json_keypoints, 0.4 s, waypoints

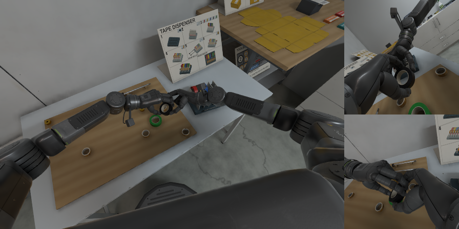R 469 -95 115, -18 82 -54, 98 19 -4, 54, tips 15 12 124, 24 81 125, 7 81 125, -9 40 62, -20 39 56. L 467 -79 112, 4 -53 -85, -18 83 -53, 56, tips 15 -10 124, 25 -81 125, 7 -81 125, -10 -43 56, -22 -42 51. Base. Head -13 56. Camera 65 -17 678, 53 -12 -84, -22 -97 0
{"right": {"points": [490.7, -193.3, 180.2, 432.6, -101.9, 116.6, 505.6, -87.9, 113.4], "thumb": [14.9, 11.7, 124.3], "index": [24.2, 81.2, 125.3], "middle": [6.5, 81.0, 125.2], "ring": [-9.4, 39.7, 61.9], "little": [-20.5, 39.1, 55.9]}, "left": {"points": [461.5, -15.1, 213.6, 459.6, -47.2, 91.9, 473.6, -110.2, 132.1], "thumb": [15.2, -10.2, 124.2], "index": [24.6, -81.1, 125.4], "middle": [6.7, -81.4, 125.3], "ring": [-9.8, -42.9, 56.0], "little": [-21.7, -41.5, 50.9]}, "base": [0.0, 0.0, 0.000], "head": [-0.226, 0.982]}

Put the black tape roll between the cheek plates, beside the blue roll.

{"right": {"points": [490.6, -193.2, 180.1, 439.7, -100.4, 116.1, 498.3, -89.2, 113.6], "thumb": [15.3, 27.5, 122.7], "index": [23.6, 71.8, 124.5], "middle": [6.3, 71.5, 123.4], "ring": [-9.9, 40.1, 57.8], "little": [-20.5, 39.3, 53.6]}, "left": {"points": [461.6, -14.7, 213.5, 459.7, -46.4, 91.5, 474.0, -110.4, 132.3], "thumb": [15.4, -8.8, 124.3], "index": [25.0, -81.8, 125.2], "middle": [6.8, -82.5, 125.4], "ring": [-9.9, -43.2, 55.8], "little": [-21.0, -40.7, 51.7]}, "base": [0.1, -0.7, 0.000], "head": [-0.213, 0.984]}
